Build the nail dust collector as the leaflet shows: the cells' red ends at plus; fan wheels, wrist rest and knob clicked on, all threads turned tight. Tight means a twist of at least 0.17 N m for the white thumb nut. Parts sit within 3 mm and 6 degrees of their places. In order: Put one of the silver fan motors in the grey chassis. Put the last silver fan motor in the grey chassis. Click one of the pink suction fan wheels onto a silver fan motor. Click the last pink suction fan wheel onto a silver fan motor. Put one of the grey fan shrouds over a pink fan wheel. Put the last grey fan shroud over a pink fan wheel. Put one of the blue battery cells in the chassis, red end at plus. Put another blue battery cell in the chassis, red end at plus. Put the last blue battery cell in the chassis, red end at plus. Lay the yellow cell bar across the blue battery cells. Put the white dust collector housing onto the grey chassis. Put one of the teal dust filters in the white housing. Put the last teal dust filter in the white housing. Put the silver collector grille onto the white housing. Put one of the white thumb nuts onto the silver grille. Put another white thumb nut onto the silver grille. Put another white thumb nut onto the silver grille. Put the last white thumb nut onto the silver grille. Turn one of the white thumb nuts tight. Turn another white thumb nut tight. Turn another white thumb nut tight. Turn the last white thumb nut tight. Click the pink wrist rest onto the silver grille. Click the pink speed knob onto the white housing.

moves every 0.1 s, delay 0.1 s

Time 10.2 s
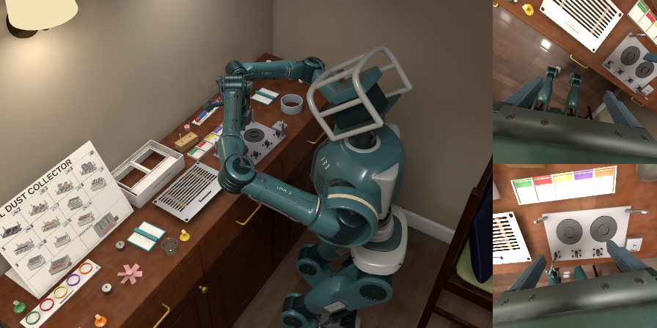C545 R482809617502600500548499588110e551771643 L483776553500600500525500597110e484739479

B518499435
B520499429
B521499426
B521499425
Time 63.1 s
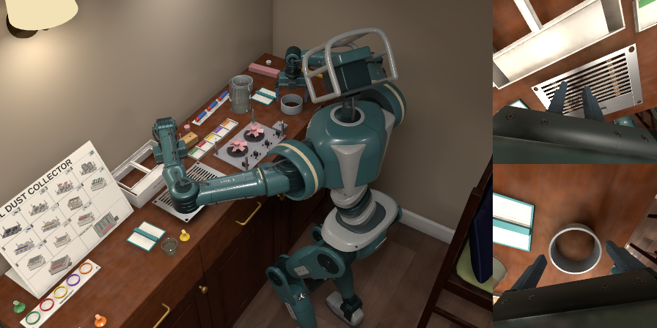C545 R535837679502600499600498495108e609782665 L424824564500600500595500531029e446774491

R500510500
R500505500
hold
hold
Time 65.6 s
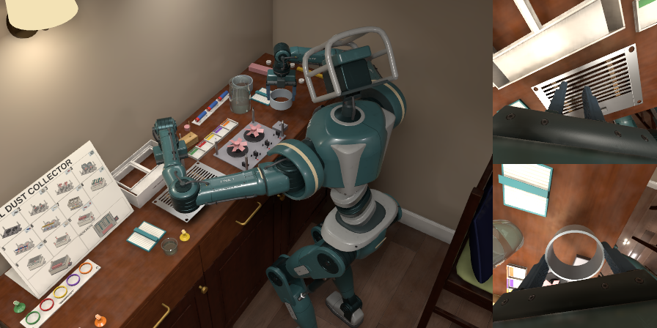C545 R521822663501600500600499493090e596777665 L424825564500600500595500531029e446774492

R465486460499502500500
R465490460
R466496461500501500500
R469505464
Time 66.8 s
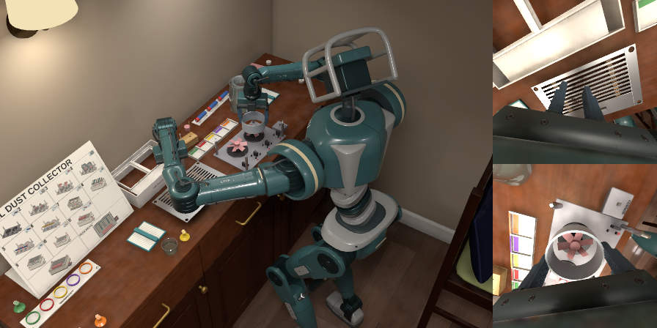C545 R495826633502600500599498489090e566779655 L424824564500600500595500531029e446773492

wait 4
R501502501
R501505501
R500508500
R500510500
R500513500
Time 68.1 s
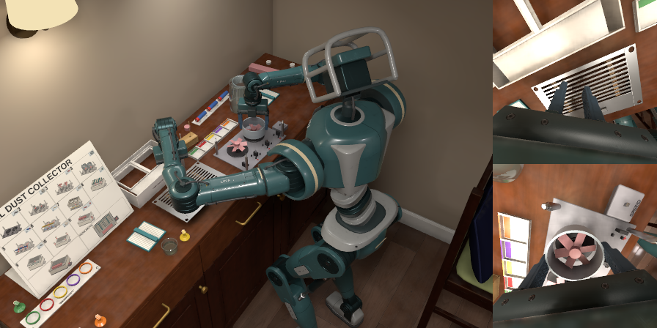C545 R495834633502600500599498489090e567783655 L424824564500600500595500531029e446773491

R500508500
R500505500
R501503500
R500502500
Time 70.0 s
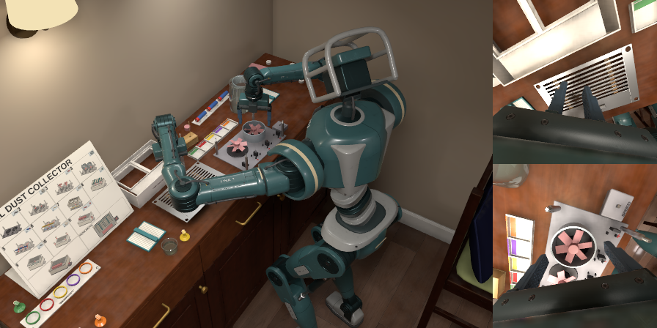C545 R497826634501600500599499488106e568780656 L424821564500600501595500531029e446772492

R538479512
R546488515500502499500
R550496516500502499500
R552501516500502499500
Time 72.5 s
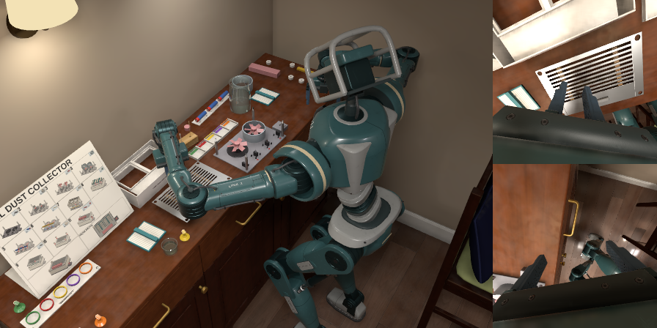C545 R564826659501600500599499487108e639774661 L426821554500600500592500538029e454772484

B495479559
B495477565
B495475571
B494473576
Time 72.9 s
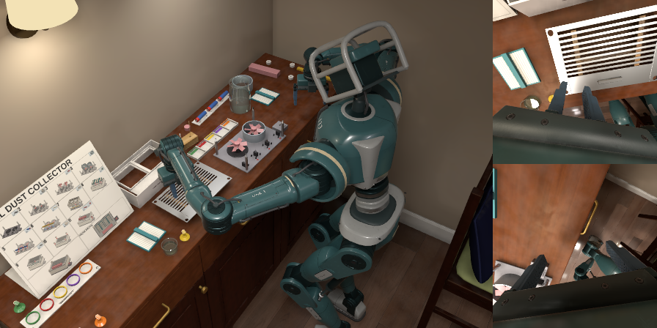C545 R551826660501600500600499504108e624774676 L434820534500600500584500554029e473772469

B494473578
B494472580
B494471580
B494471580
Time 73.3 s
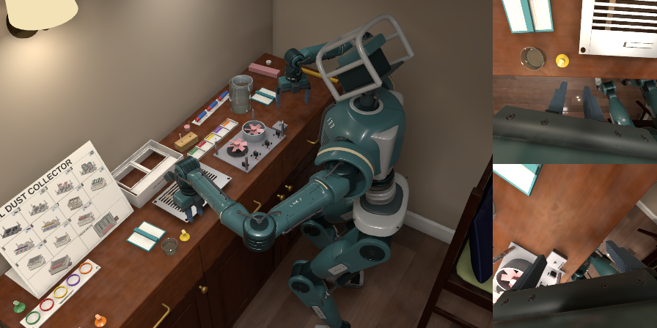C545 R533826659501600500596499528108e601774692 L449820508500600500569500572029e502772455

B494472579
B495473578
B495474573
B495476568
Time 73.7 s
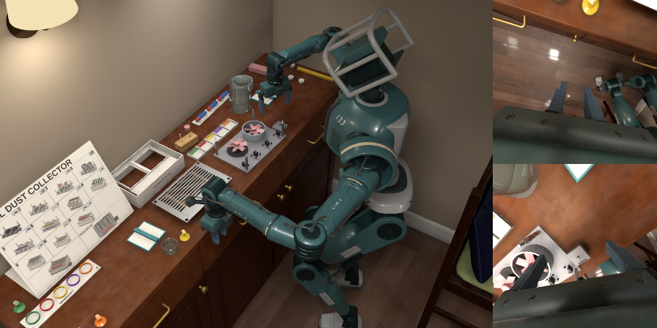C545 R515826654501600500587499550108e573774702 L470820487499600500550500587029e535772448

B495478562
B495481556
B496483549
B497486541
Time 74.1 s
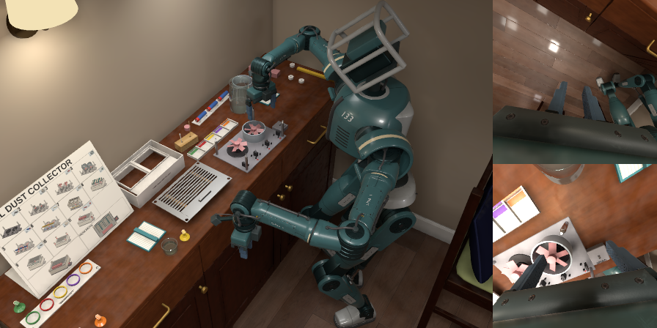C545 R503826646501600501576499566108e550774705 L490820474499600500532500595029e561772448

B497489531
R500500500 B497492523
B498495513
hold
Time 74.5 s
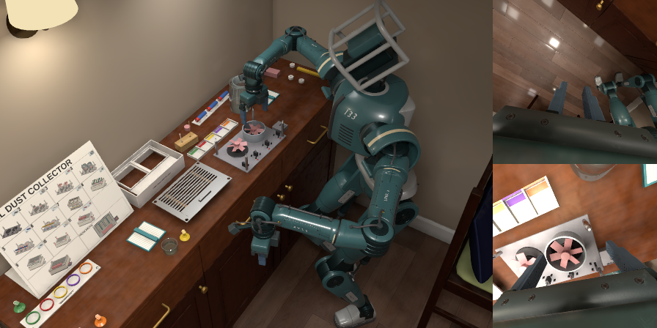C545 R497826642501600501568499573108e538774704 L502820469499600500523500597029e575772450

hold
hold
hold
hold
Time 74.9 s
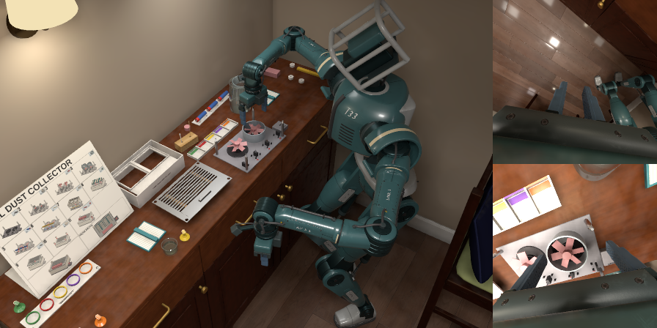C545 R497826641501600501568499573108e538774704 L503821469500600500522500598029e576772450

R499494501
R498487503500501500500
R495478512500502500500
R492473523500502500500
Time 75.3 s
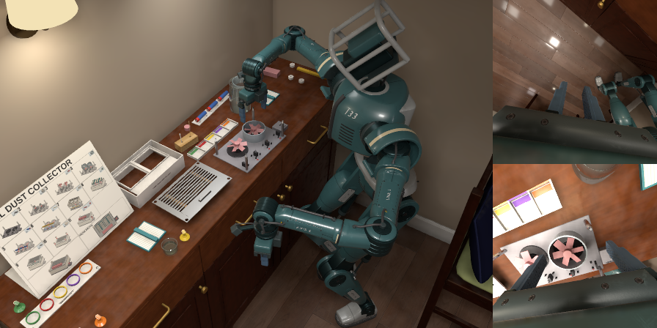C545 R496822642501600501569499573108e538774704 L503821469500600500522500598029e576772450

R491473535500502500500
R491477543500503500500
R491481548
R492484549500502500500
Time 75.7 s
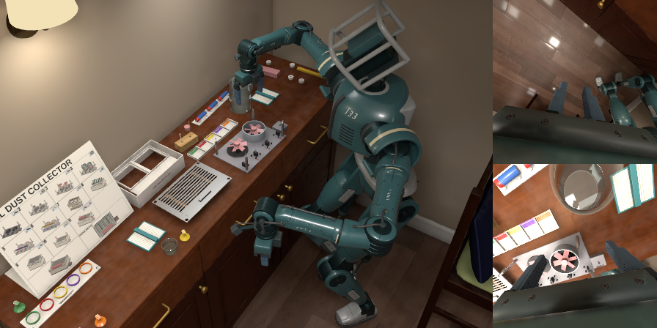C545 R492811658501600500571499570108e545770708 L503820469499600500522500598029e576772450

R492486551
R492488551
R493491551501501500500
R493494552501502500500
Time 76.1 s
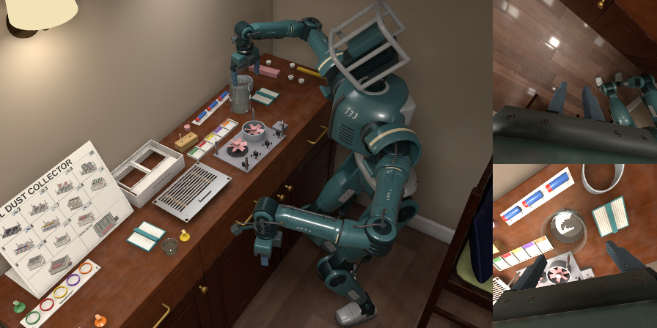C545 R488805680501600500572499569108e554768711 L503820469499600500522500598029e576772451

R493500552
R493506552501501500500
R493515548500501500500
R494523543
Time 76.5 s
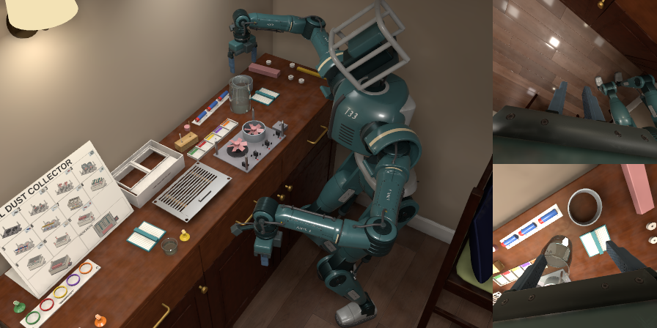C545 R484807705502600499574499567108e558767711 L503820469499600500522500598029e576772451

R495533535501501500500
R496541526
R497544517
R498541509
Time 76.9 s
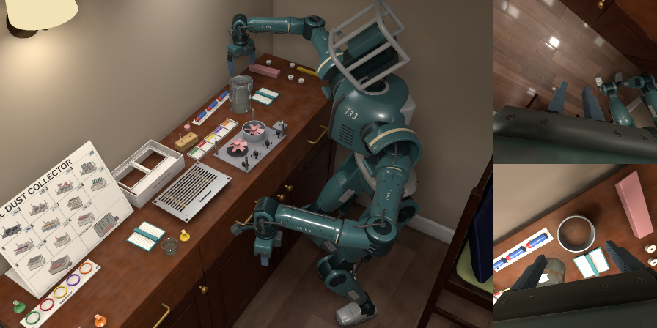C545 R483821716503600499574499567108e558767711 L503820469499600500522500598029e576772451

R499530504
R500519501
R500508500
hold
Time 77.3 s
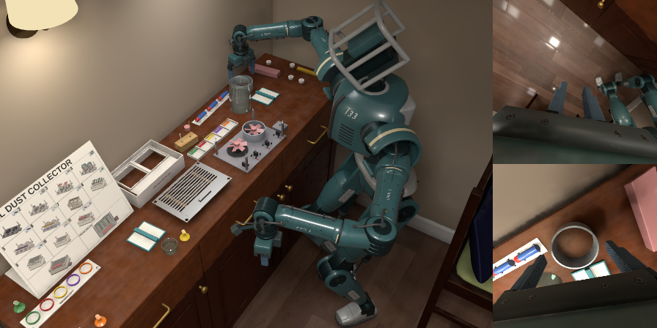C545 R483833718502600499574499567108e557768711 L503820469500600500522500598029e576772451

hold
R500504499
R500508499501501500500
R500513500
R500515500
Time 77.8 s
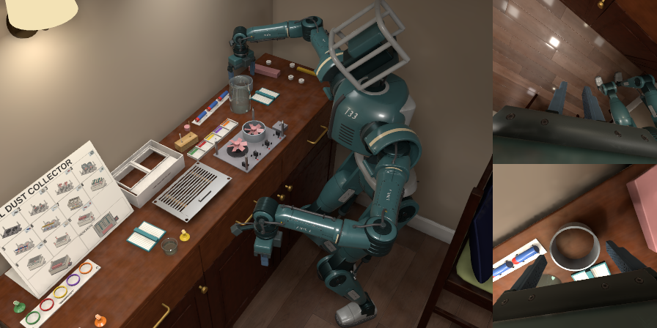C545 R483835718502600500575498566108e557768711 L503820469500600500522500598029e576772451

R500514500
R500510500
R500505500
R500502500
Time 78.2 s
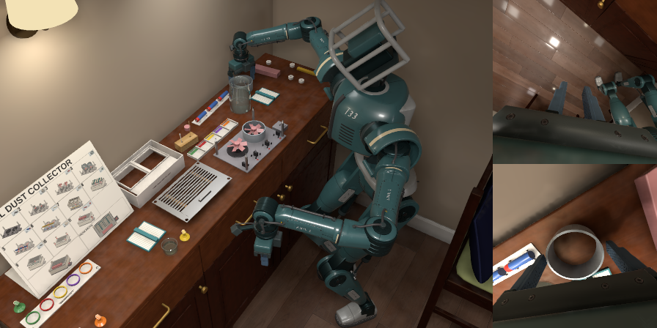C545 R483840718502600500575498566108e556768711 L503820469500600500522500598029e576772451

hold
R500500500500500500460
R500500500500500500460
R500500500500500500460
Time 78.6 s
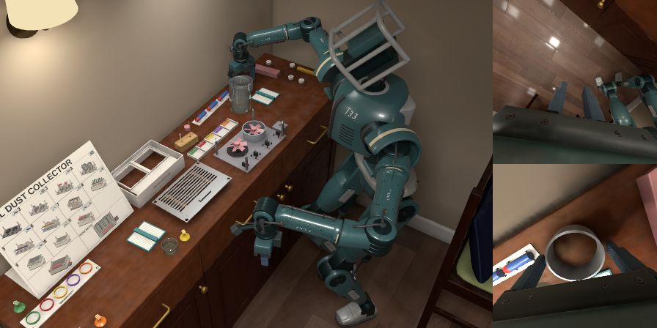C545 R483841717502600500575498566105e555768711 L503820469500600500522500598029e576772450

R500500500500500500460
R500500500500500500490
R500500500500500500490
R500500500500500500490
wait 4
R500493500
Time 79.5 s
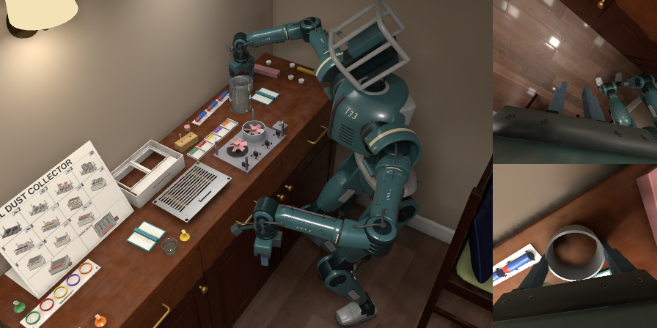C545 R483841717502600500575498566090e555768711 L503820469500600500522500598029e576772451

R500486500
R503479498
R510476493e513497503
R522480484500501500500e525496505
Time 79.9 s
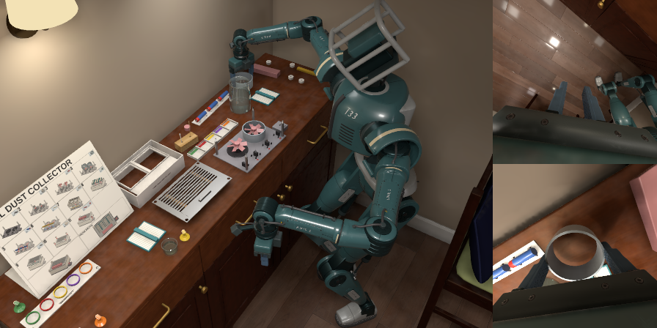C545 R483836717502600500575498566090e557768711 L503821469500600500522500598029e576772451

R533485476499502500500e533490504
R539489469499503500500e539488503
R542493465499504499500e536488500
R540495461499504499500e533489498
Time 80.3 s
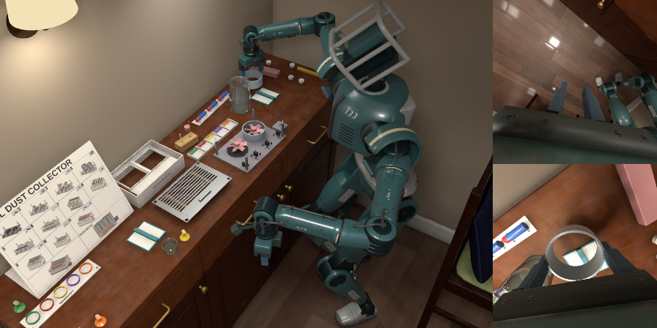C545 R496828708502600501577498564090e571764713 L503820469500600500522500598029e576772451

R539497458499504499500e530492497
R534497456499504500500e524495497
R529499452499504499500
R521499449500505499500
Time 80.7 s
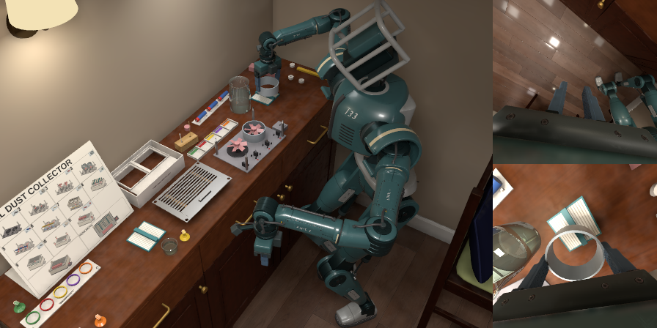C545 R513826690501600500580499560090e584760712 L503820469499600500522500598029e576772450

R513500446500505499500
R503500444499505499500
R494500444499505500500
R485500446499505500500
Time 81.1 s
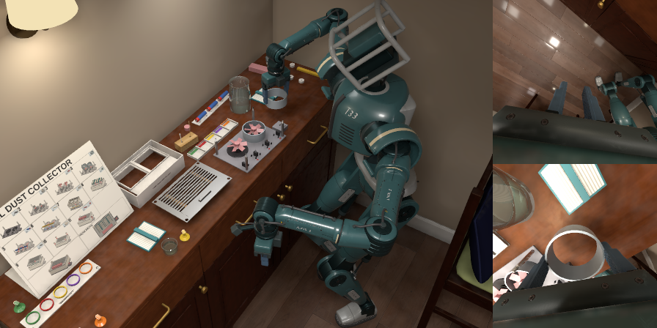C545 R519825668502600501585498553090e578761712 L503820469500600500522500598029e576772450

R479500448500504500500
R473501451500504500500
R469501453499504500500
R466500455499503500500
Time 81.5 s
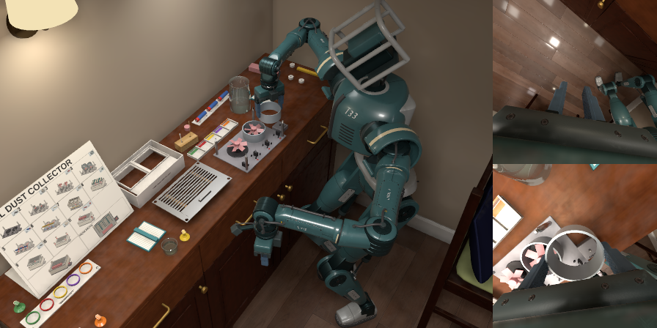C545 R510826646502600501588498548090e549770709 L503820469500600500522500598029e576772451

R464499456500503500500e443515467
R462499458500503501500
R462500460500503501500
R464500463
